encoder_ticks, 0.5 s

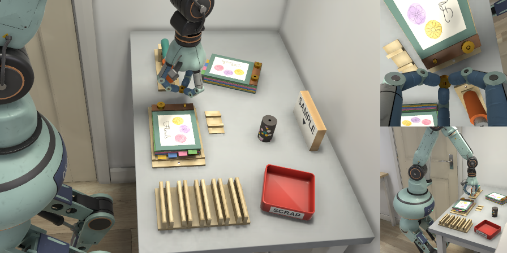R joints -18 13 124 -5 34 -101, 341 117 868, -1 0 -100, -55 83 1, 14, tips 0 -14 132, 15 8 133, -12 7 132. Torso joints 213. Base. Camera 199 -667 1558, 15 68 -72, 99 -14 7
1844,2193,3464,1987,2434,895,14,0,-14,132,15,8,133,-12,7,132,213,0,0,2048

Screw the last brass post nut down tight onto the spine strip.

1873,2188,3475,1991,2425,268,0,0,-11,130,11,6,130,-7,4,129,213,0,0,2048
